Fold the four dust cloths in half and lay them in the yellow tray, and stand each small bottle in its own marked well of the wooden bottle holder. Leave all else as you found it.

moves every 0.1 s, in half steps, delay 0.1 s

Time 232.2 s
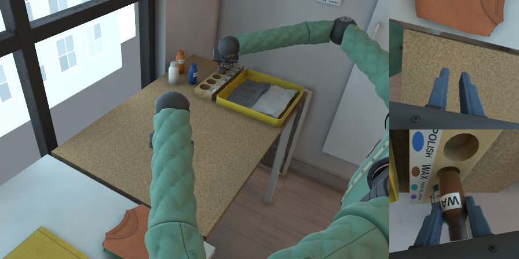C539 R545701632502571571400500503033e668647614 L493683427500600500415500552016e511641302

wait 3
R501498502
R501500502
R503502500500498500500
R502502499
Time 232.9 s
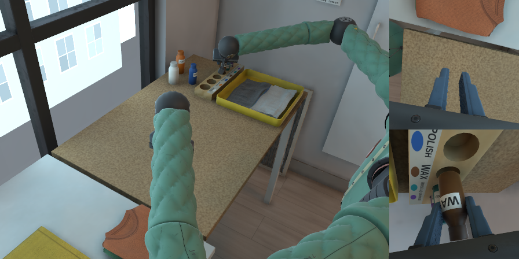C539 R545702632502571571400500503033e668647614 L493683427500600500415500552016e511641302

R502502499
R502502499
R503504500
R503504500
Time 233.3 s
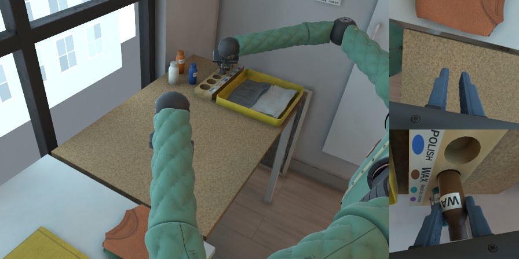C539 R545703632501571571400500502033e668647614 L493683427500600500415500552016e511641302

R502504499
R502506499
R502508499
R502508499
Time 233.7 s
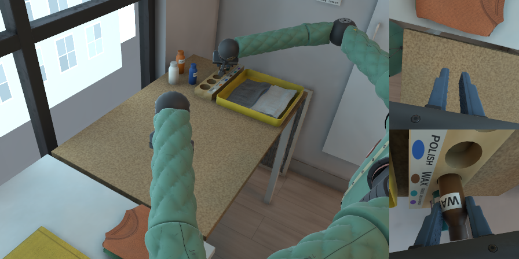C539 R545705632501571571400500502033e668648614 L493683427500600500415500552016e511641302

R502508499
R503508500
R503508500
R502506499
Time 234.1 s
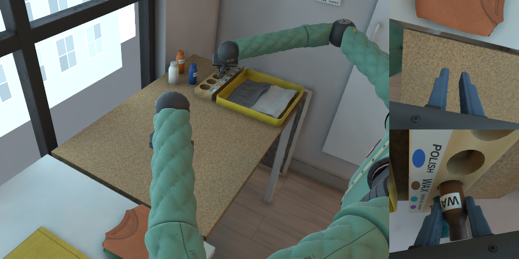C539 R545707632501571571400500502033e668649615 L493683427500600500415500552016e511641302

R502506499
R502504499
R503502500
R503502500
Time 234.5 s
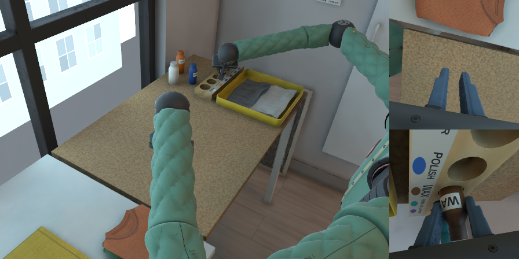C539 R545709632501571571400500502033e668650615 L493683427500600500415500552016e511641302

R502502499
R502500499
hold
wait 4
R502500499500500500517
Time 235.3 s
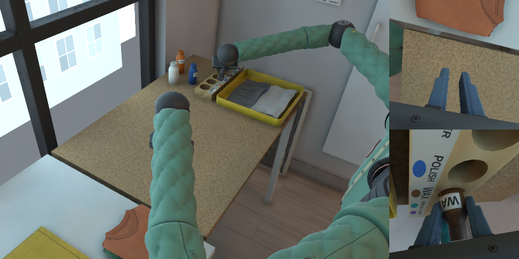C539 R545710632501571571400500502033e668651615 L493683427500600500415500552016e511641302

hold
hold
R503496500
Re487494497
